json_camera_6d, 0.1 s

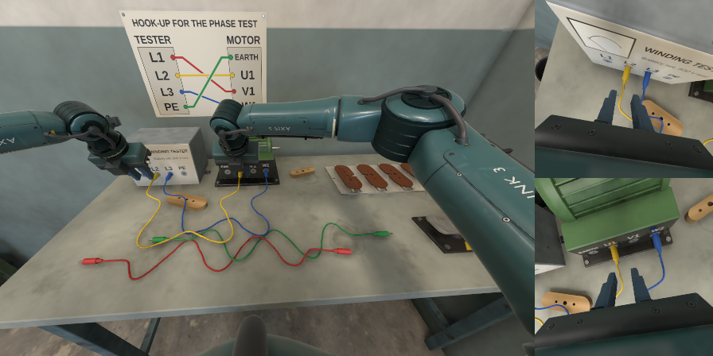R -79 -17 540, -1 48 88, 100 0 1, 25. L -365 -8 526, -4 49 87, 99 -6 8, 26. Base. Head -4 35. Camera 391, 0 -81 -58
{"right": {"position": [-0.079, -0.017, 0.540], "rotation": [-0.008, -0.880, 0.475, 1.000, -0.002, 0.013], "gripper": 0.025}, "left": {"position": [-0.365, -0.008, 0.526], "rotation": [-0.094, -0.872, 0.480, 0.995, -0.061, 0.084], "gripper": 0.026}, "base": [0.000, 0.000, 0.000], "head": [-0.069, 0.619]}

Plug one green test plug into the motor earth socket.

{"right": {"position": [-0.041, -0.009, 0.519], "rotation": [0.118, -0.871, 0.477, 0.992, 0.079, -0.101], "gripper": 0.025}, "left": {"position": [-0.356, 0.000, 0.504], "rotation": [-0.218, -0.859, 0.463, 0.970, -0.141, 0.196], "gripper": 0.026}, "base": [0.000, 0.000, 0.000], "head": [-0.070, 0.619]}
